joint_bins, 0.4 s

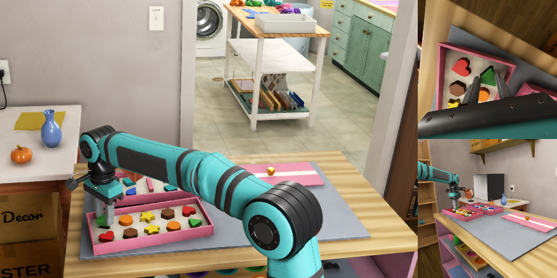R joints -46 15 84 0 81 90, 585 541 51, 0 0 -100, 69 72 0, 33. Base. Camera -559 338 852, 90 -5 -44, -4 -100 4

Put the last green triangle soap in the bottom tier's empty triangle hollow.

128 128 131 128 125 126 55 128 128 128
